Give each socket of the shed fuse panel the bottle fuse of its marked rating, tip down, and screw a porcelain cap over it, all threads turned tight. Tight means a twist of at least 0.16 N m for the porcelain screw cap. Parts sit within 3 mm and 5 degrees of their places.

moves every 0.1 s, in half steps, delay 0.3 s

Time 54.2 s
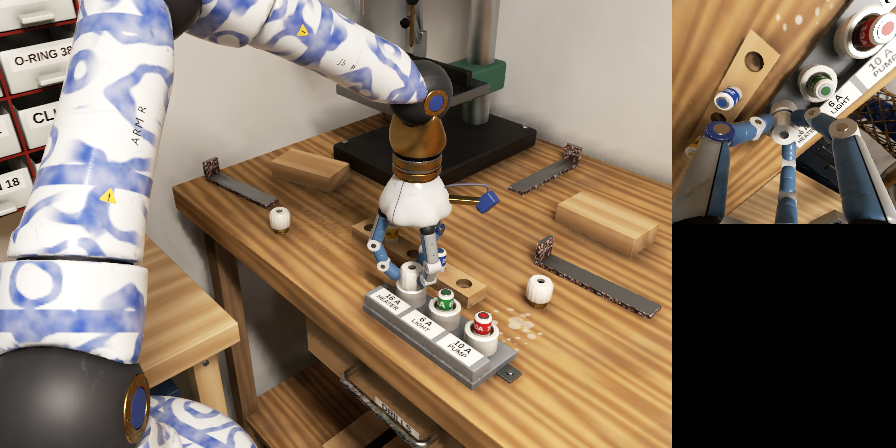C532 R521625420500600500432500426028t500479646i521505645m484516646e459524385

R500500500500502500500
R500500500500504500500
R500498500500516500500
R500498500500528500500
R500500500500532500500
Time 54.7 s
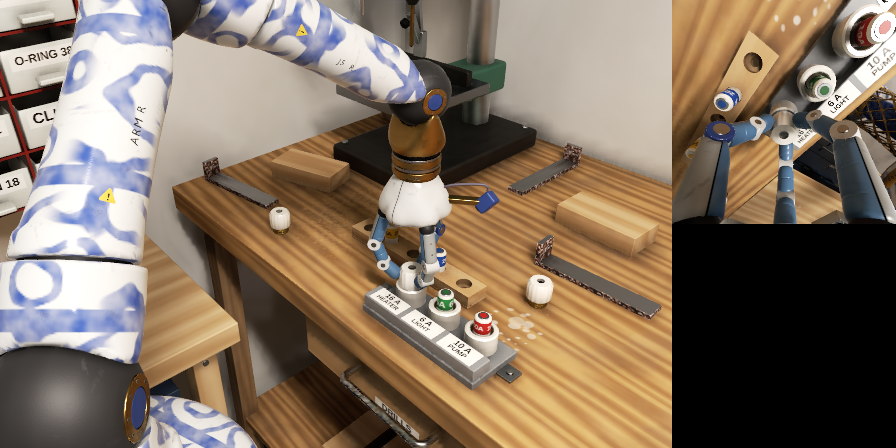C532 R521625420500600500432500427027t500479646i519510646m482513646e458524385

R500500500500532500500e484514515
R500498500500520500500m511479490
hold
R500500500500504500500t501514493i477502491m511478490
hold
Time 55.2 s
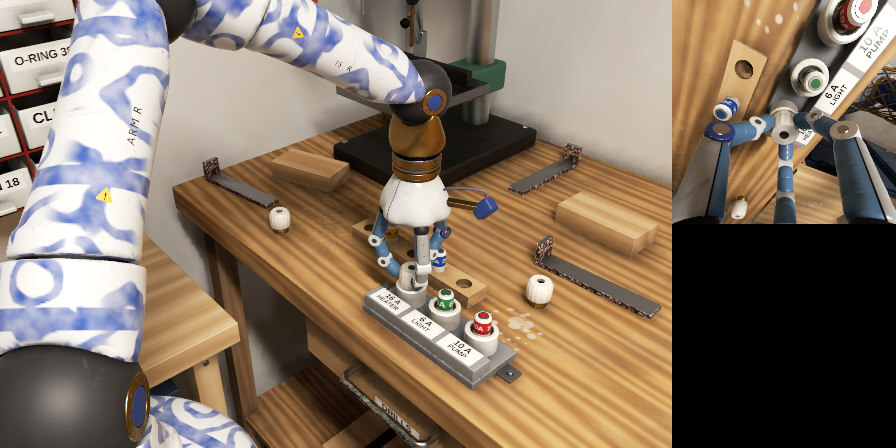C532 R521625420500600500418500442027t500478646i519509646m482513646e456526387

Rt500511495i484498494m511485493
Rt500504498i494500498m503494498
R498498501500500500500t500499500i501500500m499500500
Rt500499500i501501500
R498498501500500500500t500498500i501502500m498500500
R500496500500498500500t500498500i501502500m498500500
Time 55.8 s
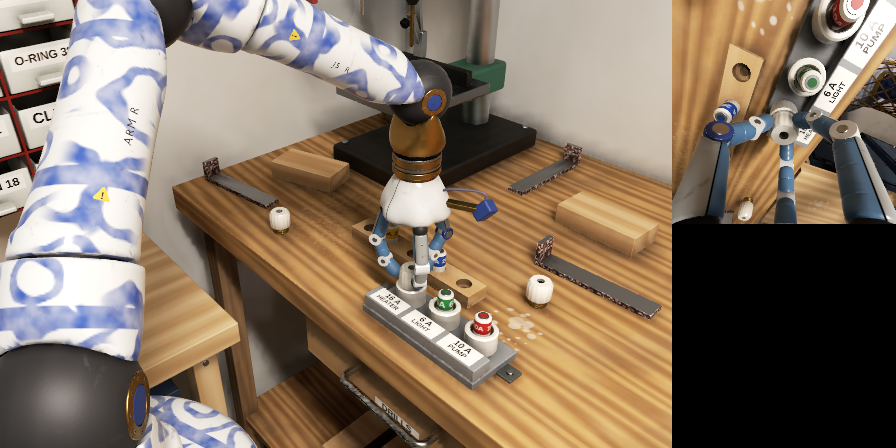C532 R521625420500600500417500445029t500478646i520508646m482515646e456527387

R500494500t500495500i504505500m495502500
R500488500t500494500i506506500m494502500
R500480500i504505500m495501500
R500470500m496500500
R500462500500498500500t500499500
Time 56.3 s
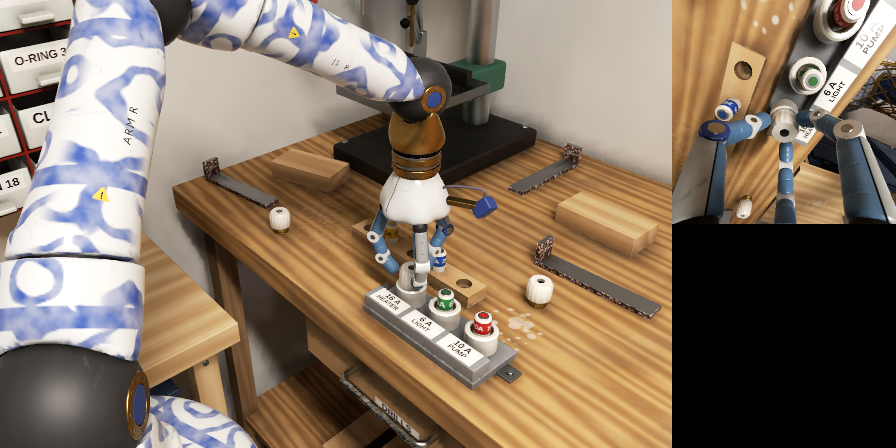C532 R521624420500600500418500443038t500473646i524512646m478516646e456526387

R498456501500492500500
R495454507500484500500
R476458525498464501500
R459468544498442501500
R447484556500420500500
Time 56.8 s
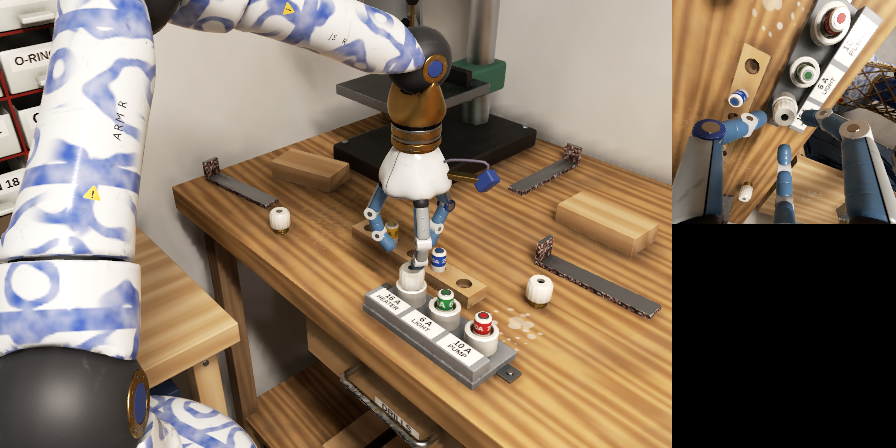C532 R521614420500600500420501440046t500469646i527515646m473516646e454523384

R443496560500402500500
R441500561501394502500
R441502561501392502500
R441504561501392502500
R441504561501392502500
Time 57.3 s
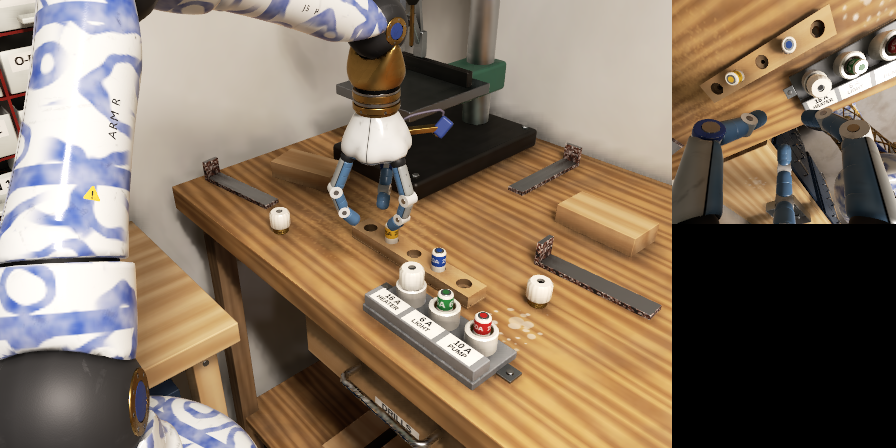C532 R508608433501600499478500402046t500469646i527515646m473516646e452520381

R443502562501392502500
R443502562501390502500
R441502561501392502500
R441502561501392502500
R441506561501392502500
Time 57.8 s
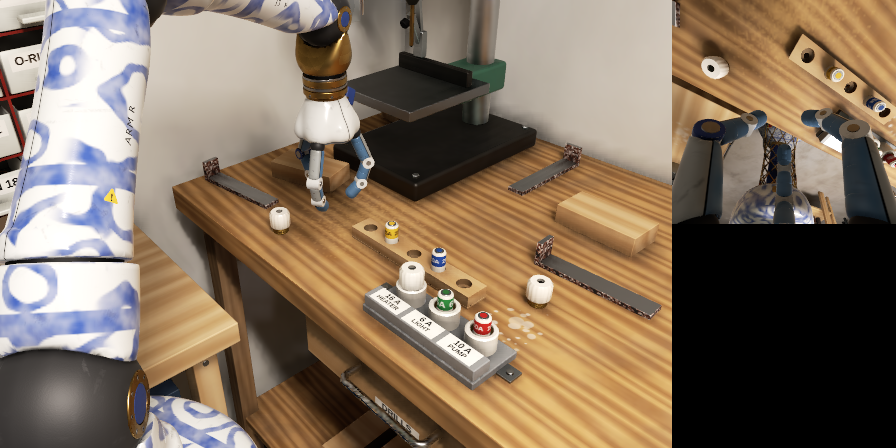C532 R492609450500600499573499432046t500469646i527515646m473516646e452522383

R444514558501392502500
R451528553501392502500e500538531
R460542543501394502500e500538528
R473550527501406502500
R489546512503422503500
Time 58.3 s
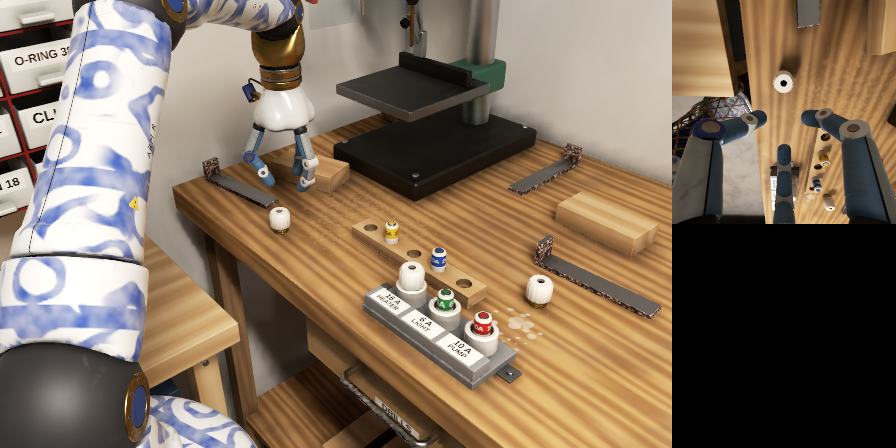C532 R476611467500600499596500528046t500469646i527516646m473516646e453530390

R497534503501446502500
R500522500503466500500
R499512498503484500500
R502502499500496500500
hold
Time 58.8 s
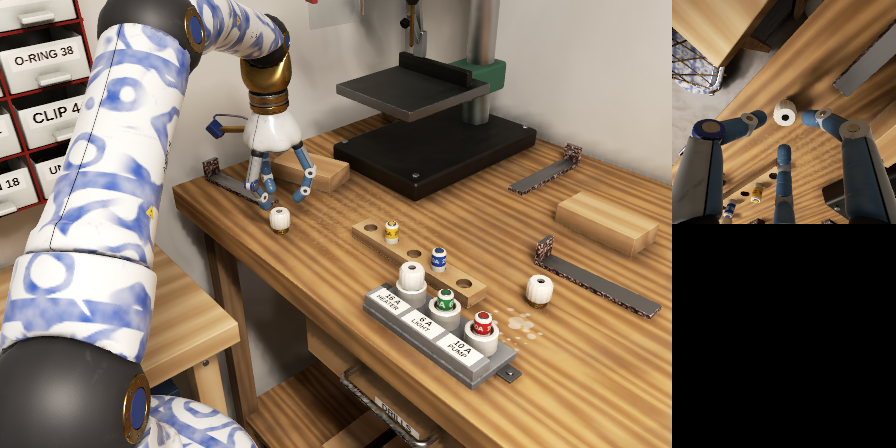C532 R471623472500600499554500584046t500469646i527516646m473516646e455537396

hold
R500508500
R498516501
R500524503
R501530502
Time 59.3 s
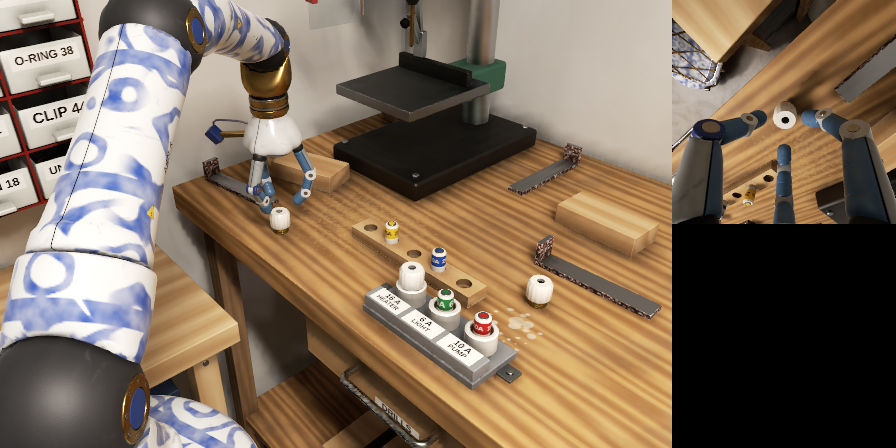C532 R471624472500600500550500587046t500469646i527516646m473516646e455538396

R500526500
R499520498
R500510500
hold
hold
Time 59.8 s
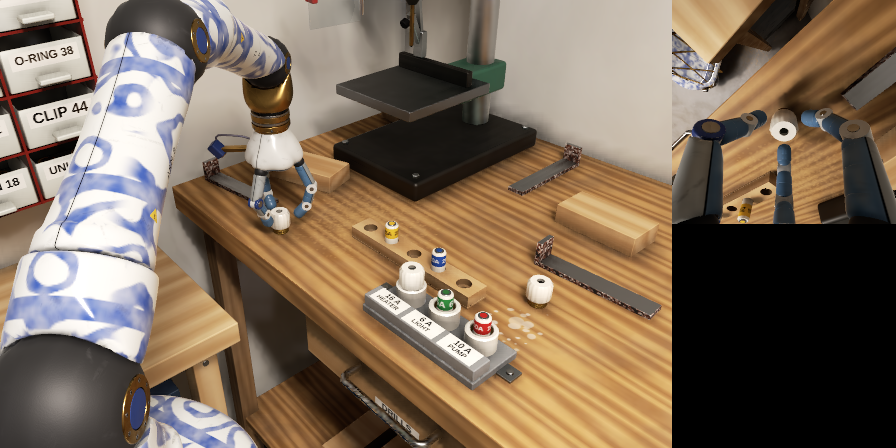C532 R471631472500600500550500587046t500469646i527516646m473516646e456540398

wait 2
Rt500501500i498499500m502499500
Rt500504500i496498500m504497500
hold
Rt500504500i496498500m504498500
Rt500503500i496498500m504498500
Rt500503500i497498500m504498500
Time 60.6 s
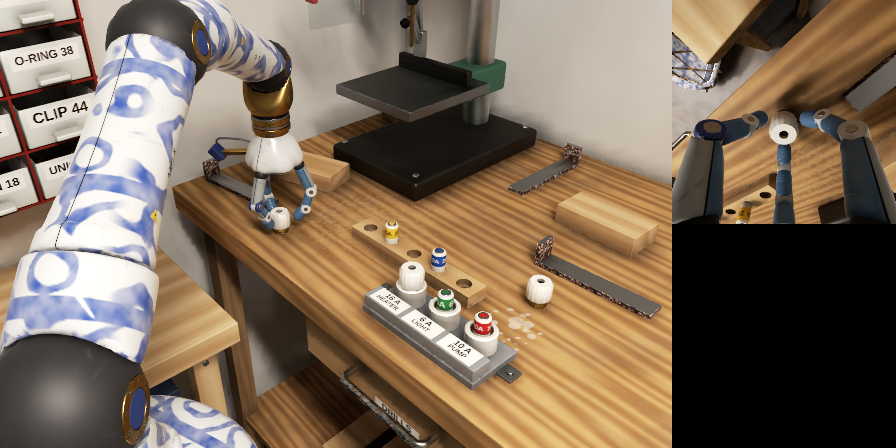C532 R471631472500600500550500587041t500472646i525514646m475515646e456541398

Rt500503500i496498500m504498500
Rt500503500i496498500m504498500
Rt500504500i501500500m499500500
Rt500502499i497498498m504497498
Rt500506497i491494495m510494495
Rt500510496i485491493m515491493
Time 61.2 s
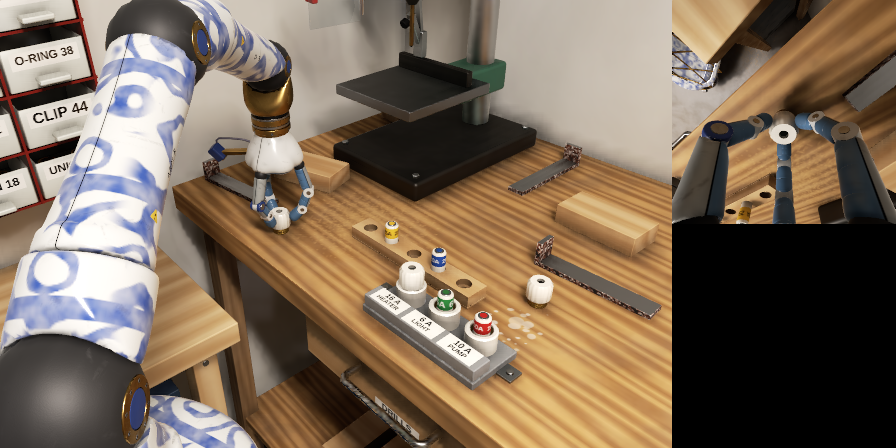C532 R471631472500600500550500587030t500477646i520512647m480512647e456541398

R500498500t500510496
R500488500i486493494
R500476500
R499462498500498500500
R500448497500494500500
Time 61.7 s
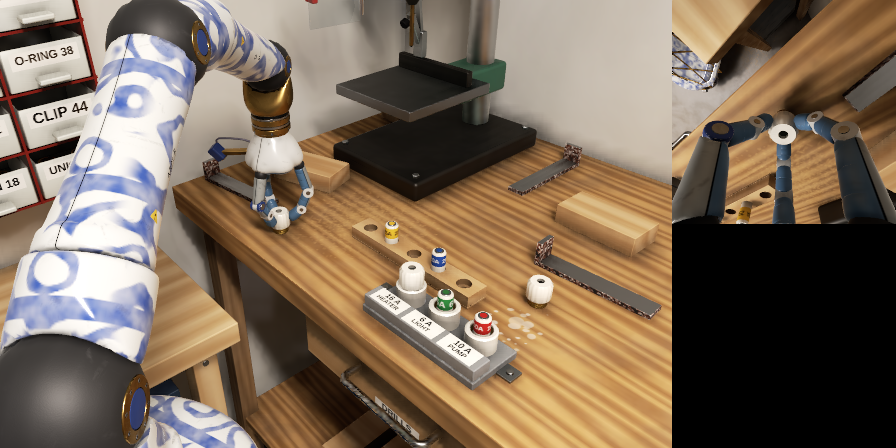C532 R471631472500600500550500587028t500477646i519510646m481511646e456541398

R503430497500478500500
R508418491500462500500
R529428469500440500500
R551450443498422501500
R564474430498414501500
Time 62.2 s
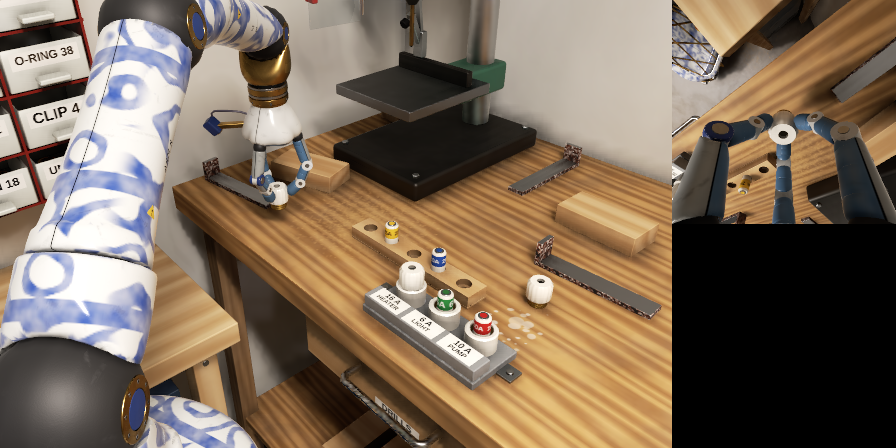C532 R472617472500600500539500592028t500477646i519511646m481511646e456536395

R570492425500408500500
R570498425500406500500
R570500422498406501500
R570500422498406501500
R569498423500406500500
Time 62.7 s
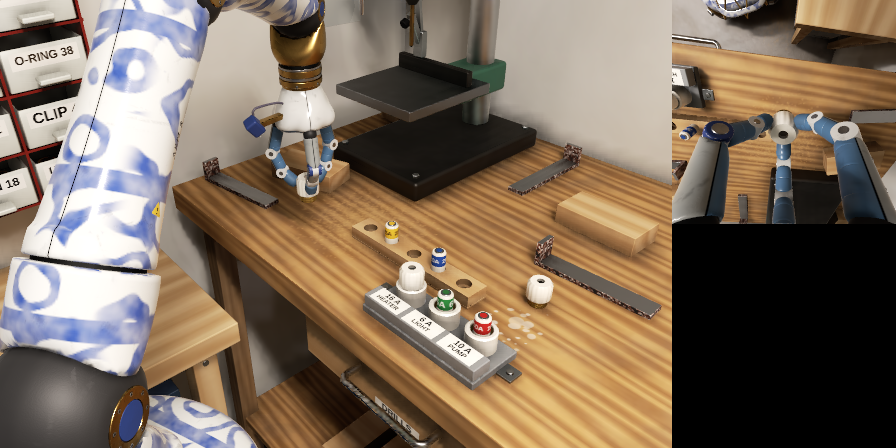C532 R487608455500600501464499593028t500477646i518511646m481510646e465523382

R570498425500406500500
R570500425500408500500
R570500422500406500500
R570498422499406498500
R570498425499406498500
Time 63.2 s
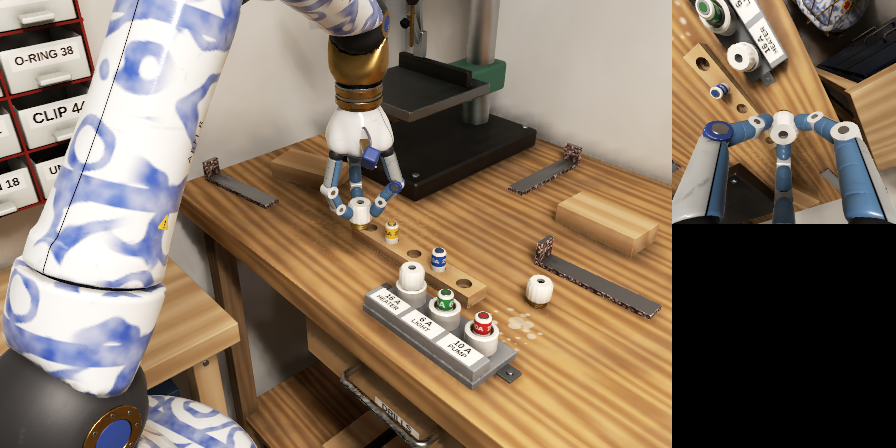C532 R506608435500600501405500531028t500477646i518511646m481510646e475515367

R569502426500408500500e522494461
R559510434500418500500
R548516448500432500500
R530522468500450500500e534510475
R513522484499470498500t500511495i487493494m514494493e538512474
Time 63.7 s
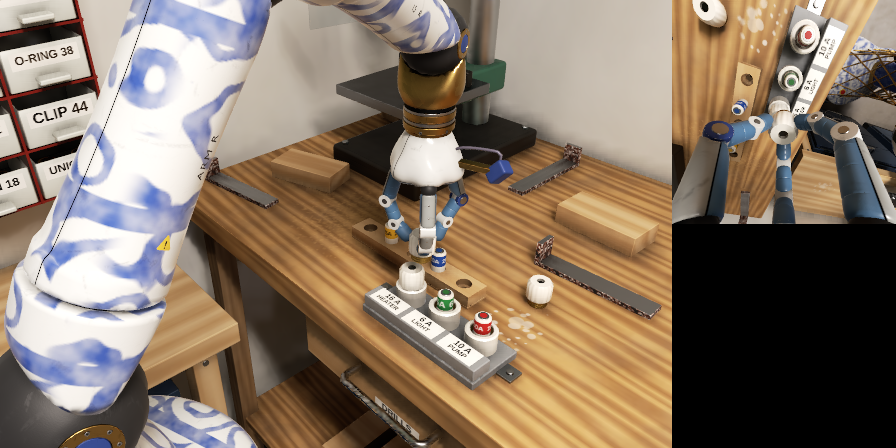C532 R526608414500600500415500447028t500477646i518511646m481510646e483512354

R503512495499486498500e526508481
Re509504492
hold
hold
R503508500
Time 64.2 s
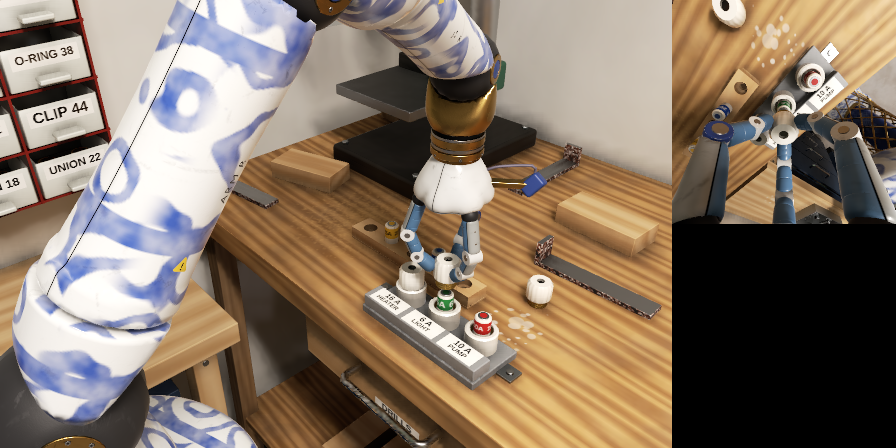C532 R531613408500600500437500422028t500478645i519511646m481511646e491514347

R503518500
R503526500
R500528500
R500524500
R500522500
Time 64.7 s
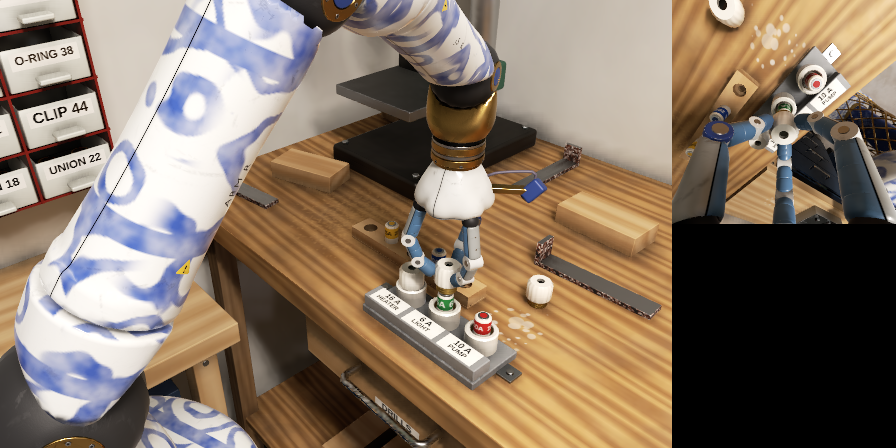C532 R532616408500600499437500422028t500478645i519511646m481511646e492515348

R500518500
R500512500502504499500
R500506500502526499500
R502502499500552500500t500509497m514491494
R502502499498582501500
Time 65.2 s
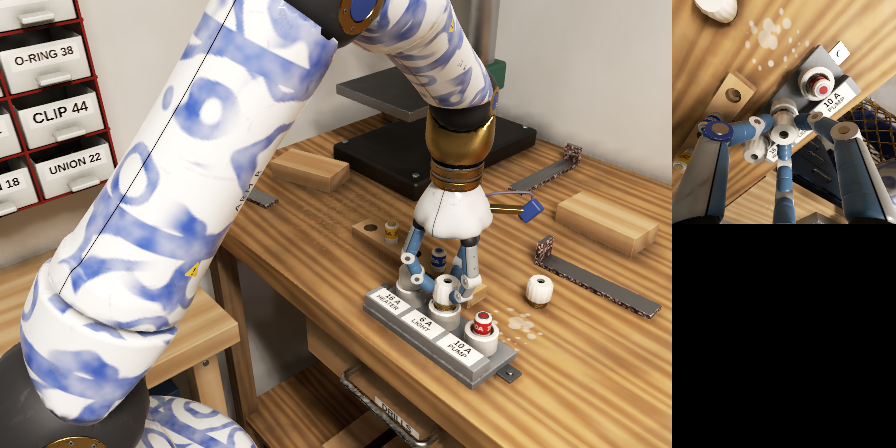C532 R532622408500600499437500423028t500478645i519511646m481512646e495517349

R500502500500604500500
R500504500500612500500
R500504500500614500500
R502502499498616501500
R502502499498616501500
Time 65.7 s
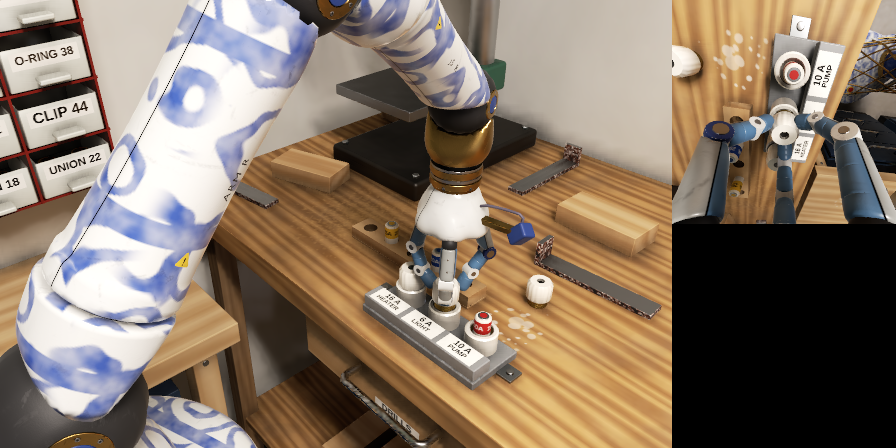C532 R531622408500600500402500479028t500478646i519511646m482512646e492516352

R500504500498616501500
R500504500499614498500
R500502500497616500500
R500502500498616501500
R502504499500614500500i485494493m512491493
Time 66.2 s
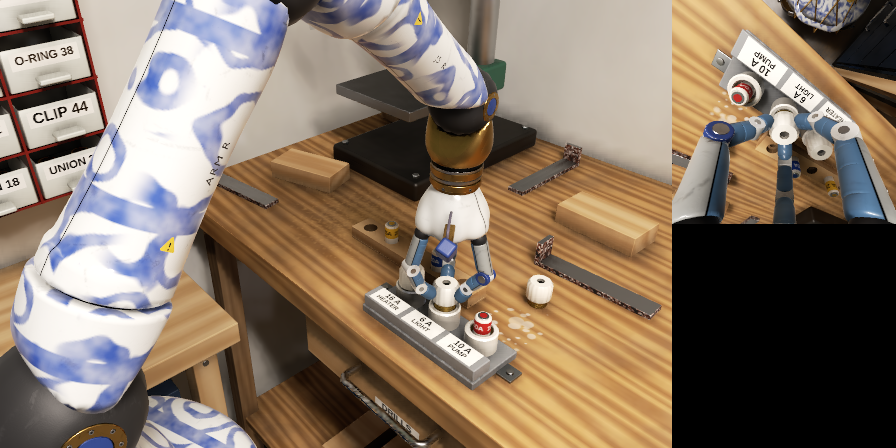C532 R531622408500600500436500577027t500479646i519511646m482512646e487515357

R500504500500614500500
R500502500500616500500
R500502500500616500500
R500502500500614500500
R502502499500612500500
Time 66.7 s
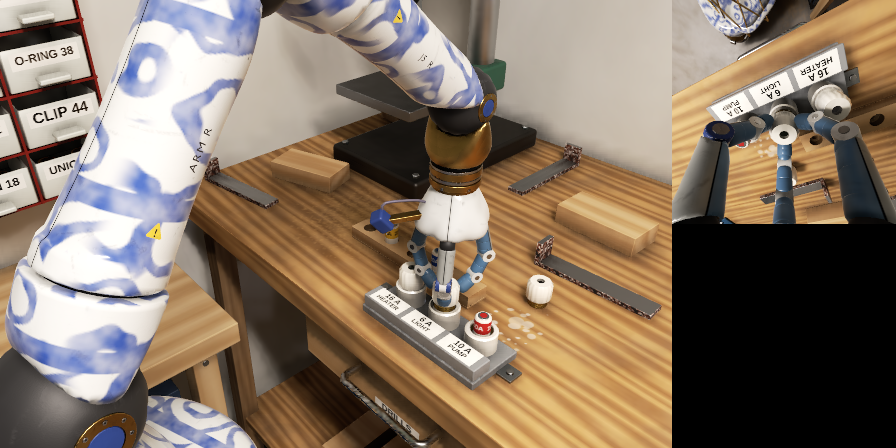C532 R531622408500600500537500593027t500478646i519511646m482511646e482515362

R502502499500614500500
R500502500500614500500
R500502500500614500500
R500502500500614500500
R500502500497614500500
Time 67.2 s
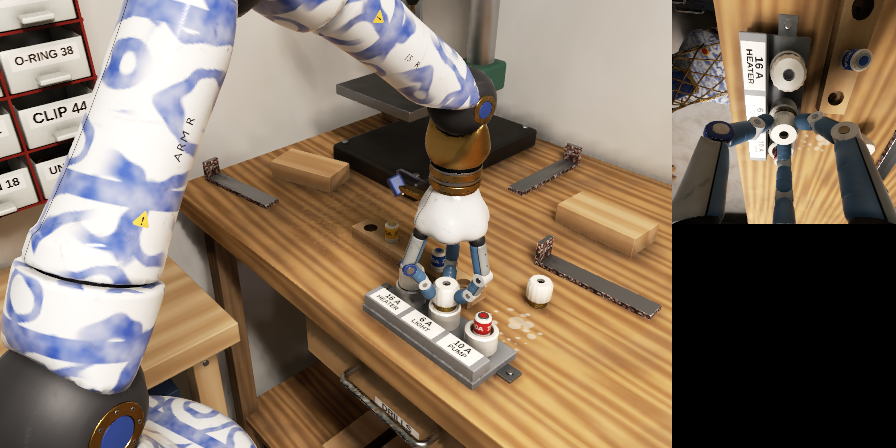C532 R531623408500600500599500512028t500478646i519511646m481511646e477516367

R502502499497614500500
R502502499500614500500
R502502499502614499500
R500502500499614498500
R500502500497614500500
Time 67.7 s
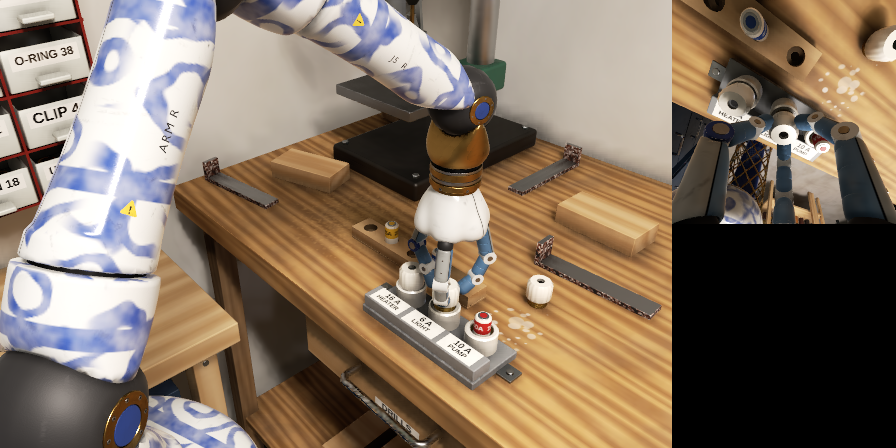C532 R531623408500600500557500418028t500478646i518511646m481511646e472518373

R500502500500612500500
R500502500500608500500
R500500500500592500500
R500500500500570500500
R500500500500538500500
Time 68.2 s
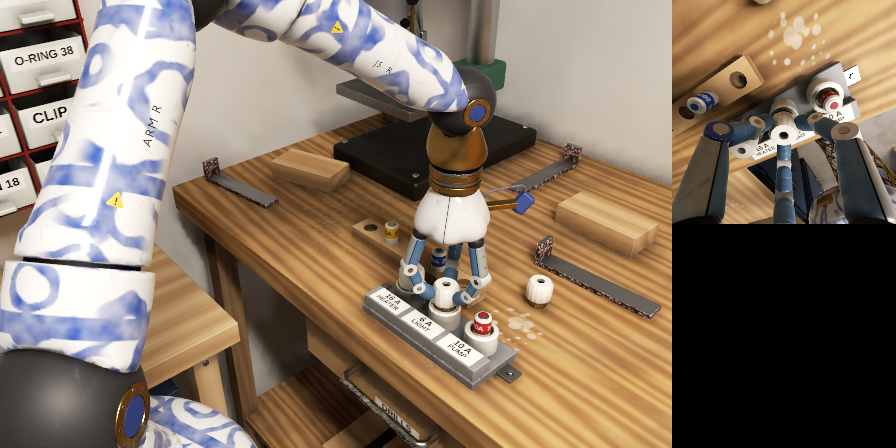C532 R531623408500600501456501410028t500478646i518511645m481511646e466521379

hold
Rt500510495i487493494m514492494
hold
Rt500508497i490494496m511494496
R500500500498502501500t500502500i496498499m504498499
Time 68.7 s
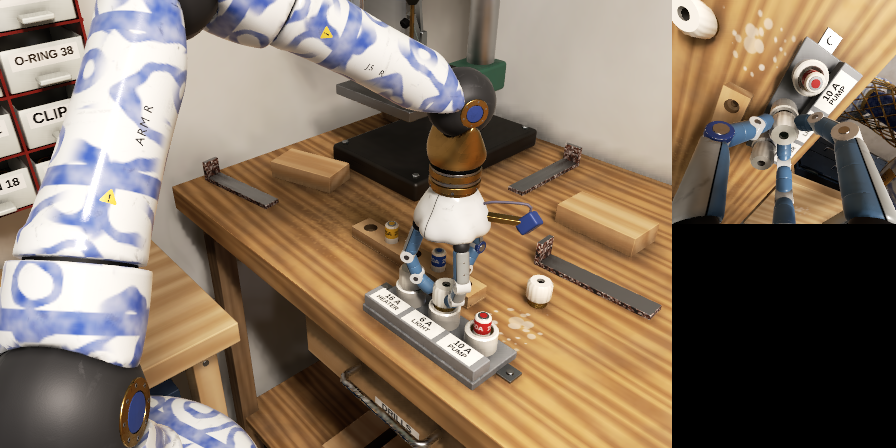C532 R531623408500600501423500437028t500478646i518511646m481511646e463523383

Rt500499501i500500499m499500500
R500500500500496500500t500499500i501501500
R500500500500486500500t500498499i501501499m498501499
R500500500500468500500t500498500i502501500
R500500500500446500500t500498500m498501500
R502500499500418500500
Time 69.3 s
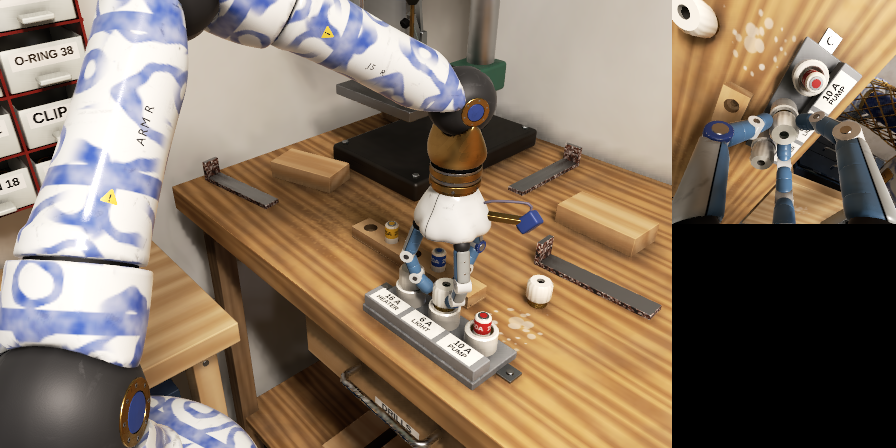C532 R531623408500600500424500435031t500477646i520512646m479512646e463524383

R502500499500398500500
R500500500502390499500t500499500i502501500m499501500
R500498500501388502500t500498500
R500498500500388500500i502501501
R500500500500388500500m499501501
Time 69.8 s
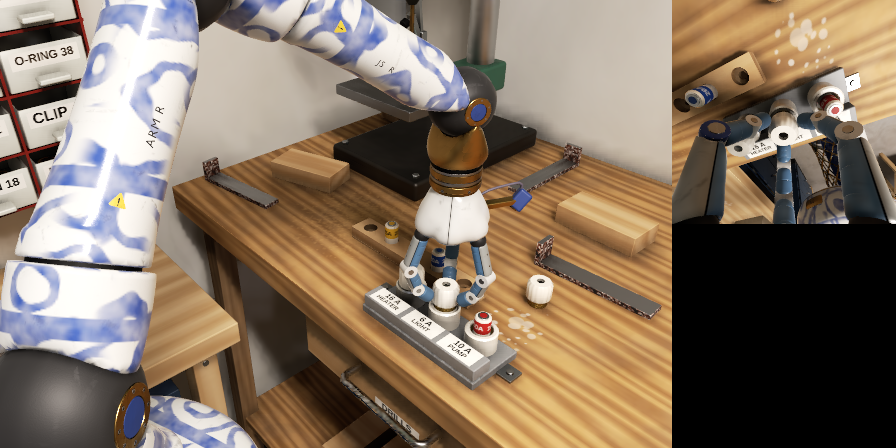C532 R531623408500600500484500401035t500474646i522513646m477513646e467521379

R500500500501388502500t500499501
R502500499501388502500
R502500499500388500500
R500498500500388500500
R500498500501388502500
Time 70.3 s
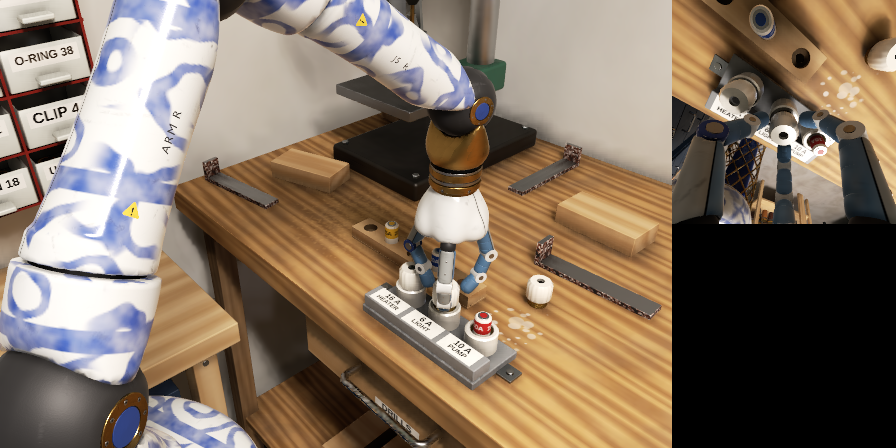C532 R531623408500600500579500439040t500472647i524514647m476514647e473517372

R500500500501388502500
R500500500500388500500
R500500500500386500500
R500500500501388502500
R500500500501388502500
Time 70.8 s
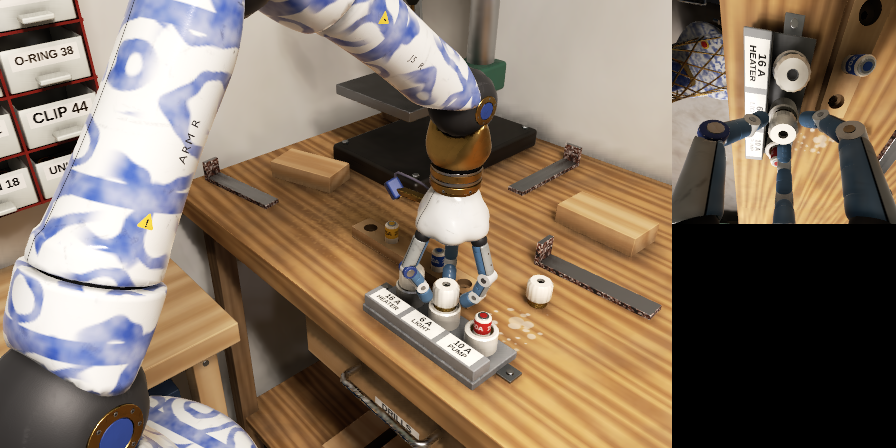C532 R531623408500600500592500540040t500472647i524514647m476514647e478516366

R500500500500388500500e513498487
R500500500500388500500
R500500500500388500500
R502500499501388502500
R500500500501390502500
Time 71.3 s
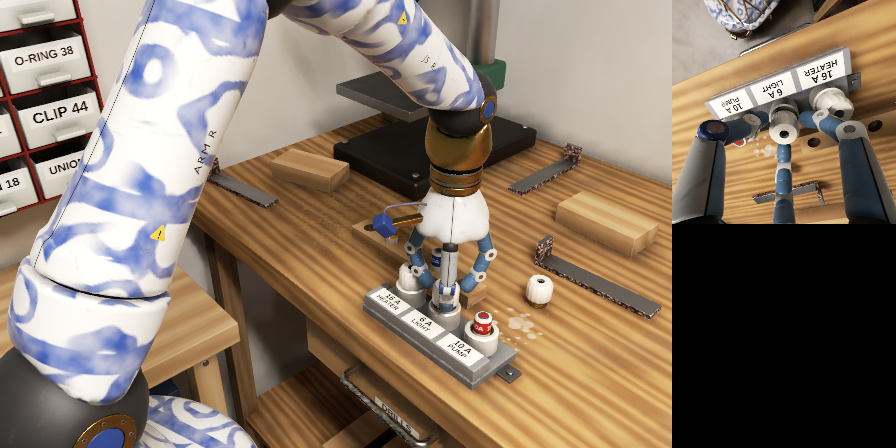C532 R532623408500600500509500600040t500472647i524514647m476514647e483515361

R500500500500388500500
R500498500500388500500
R499498498500388500500
R499500498503388500500
R500500500503388500500
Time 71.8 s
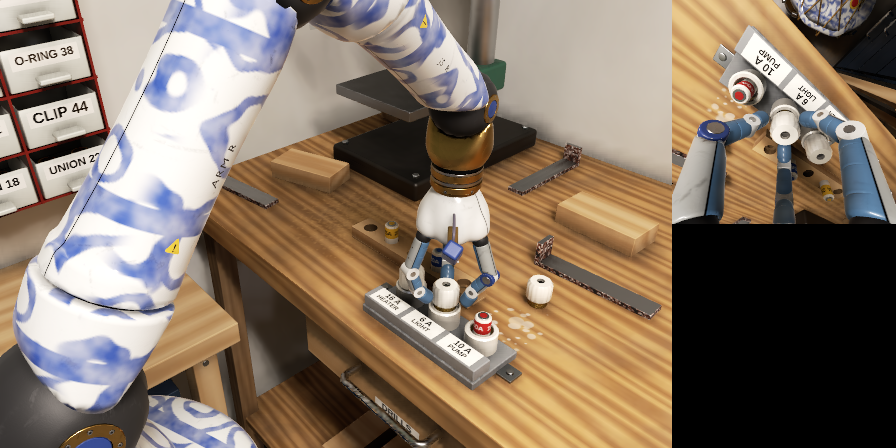C532 R532623408500600500417500556040t500472647i524514647m476514647e488515357

R500500500500388500500
R500500500500392500500
R500500500501410502500
R502500499501432502500e520508481
R500500500502462499500
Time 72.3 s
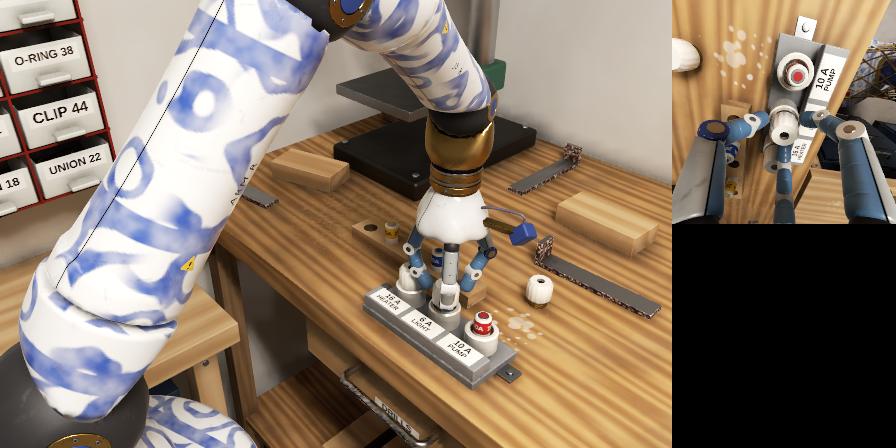C532 R532623408500600499411500455040t500472647i524514647m476514647e494516351

hold
R500498500500500500500
hold
R500500500
Rt500504500i497498500m503498500
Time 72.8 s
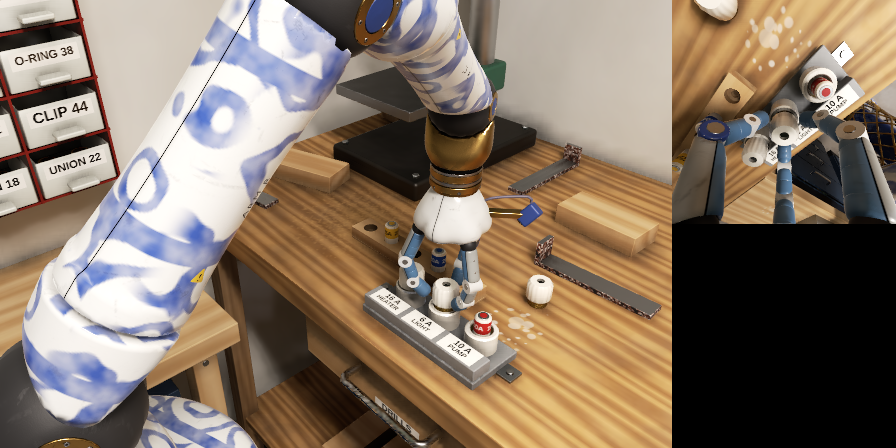C532 R532623408500600500438500422040t500472647i524514647m476514647e497518348

Rt500506500i496497500m505497500e508504494
R500500500500502500500t500506500i495497500m505497500
Rt500506500i495497500m505497500e509504492
R500500500500502500500t500501500i495497500m501499500
R500500500500506500500t500505498i494496497m506496497
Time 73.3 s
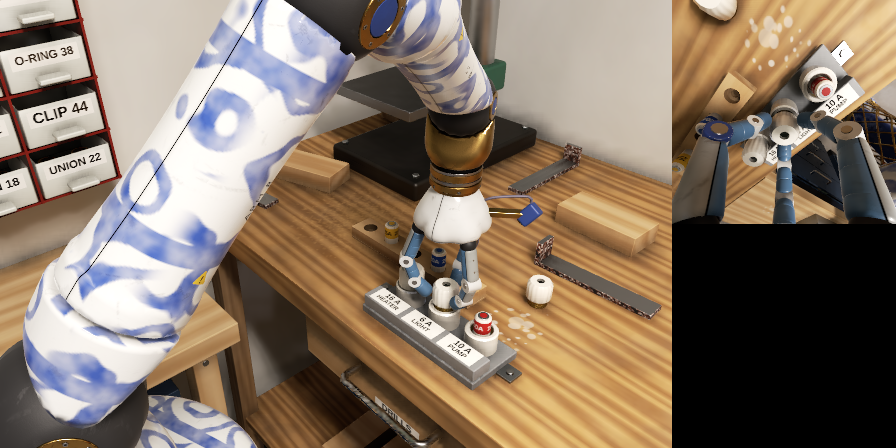C532 R532623408500600500437500422033t500476647i521513647m479513647e498518347

R500500500500512500500t500508496i491494495m511493495
R500500500500532500500t500510496i489494494m513492494
R500500500500554500500
R500500500500580500500
R500500500500602500500t500509496i488495494
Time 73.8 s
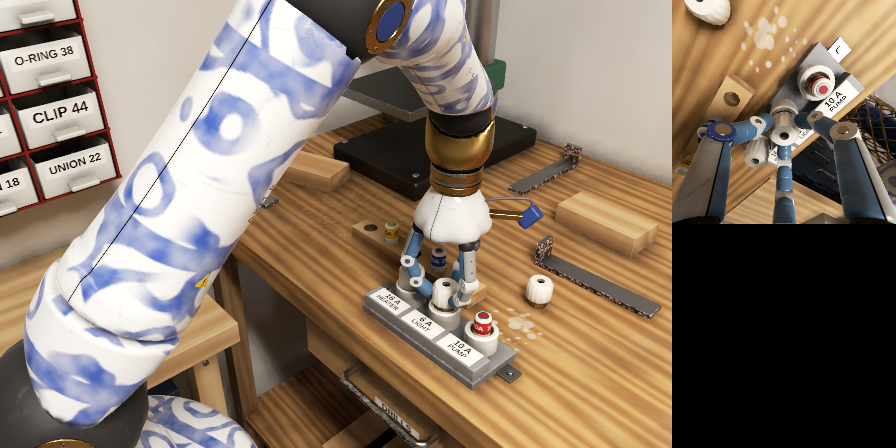C532 R532623408500600500431500428029t500478647i520511647m480512647e499518347

R500500500498612501500t500510495i486494493m512490493
R500500500498612501500t500511495i484493493m514489493
R500500500499612498500t500512495i484493492m514489492
R500498500499612498500
R500498500498612501500i483493492
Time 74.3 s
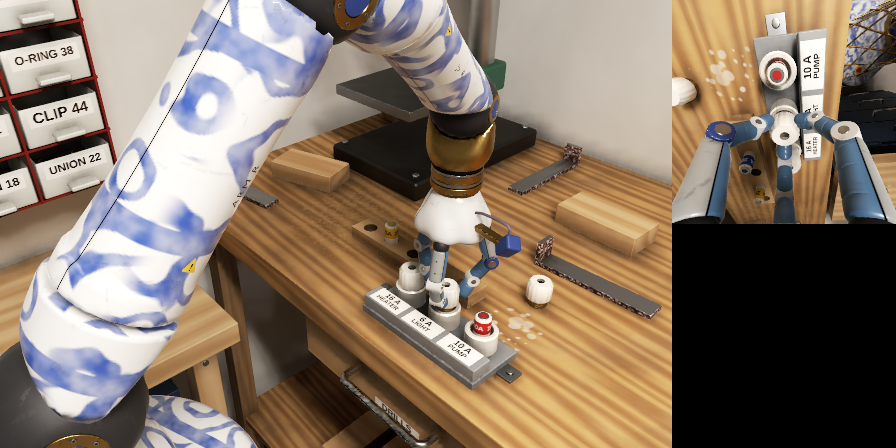C532 R532623408499600500400499506028t500479646i520511646m481512647e494517351

R500498500498612501500
R501498502499612498500
R501498502499612498500
R501498502500612500500
R503498500500610500500
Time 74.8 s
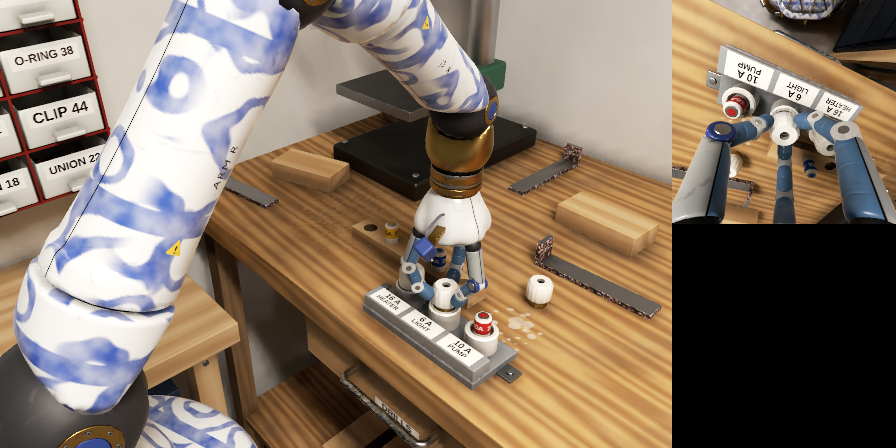C532 R531623408500600500457500590028t500479646i520511646m481512646e489515356

R502498499500612500500
R503498500500612500500
R503498500498612501500
R503498500498612501500i483495493m513489493
R502498499499612498500
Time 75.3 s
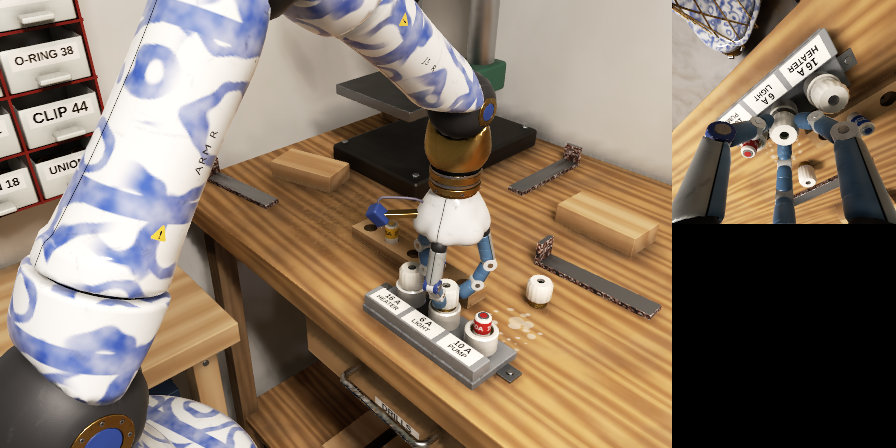C532 R531624408500600500558500581028t500478647i520510646m481512646e483515361

R502498499499612498500
R502498499499612498500
R502498499499612498500
R502498499500612500500
R502498499500612500500
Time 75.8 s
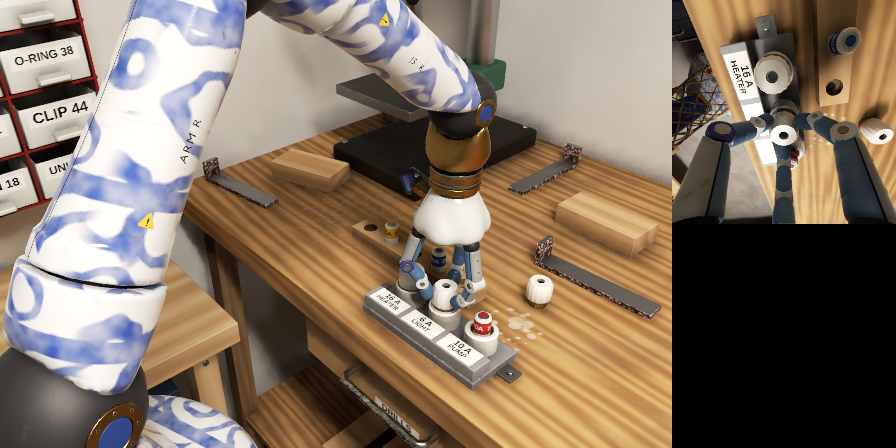C532 R531624408500600500599500489028t500478647i519510646m481511647e478516366

R502498499499612498500
R502498499499610498500
R500498497499610498500
R499498498500612500500
R500498500500612500500t500513494i486494493m516491492
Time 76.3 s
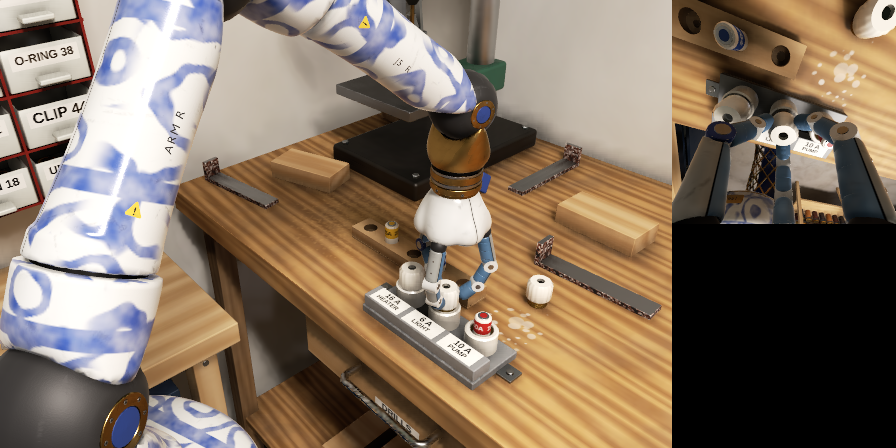C532 R531624408500600500538500408028t500478647i518511646m480510647e473517372

R500498500499608498500
R500498500499592498500
R500498500500568500500
R502498499500538500500
Rt500510496i487494494m513491494
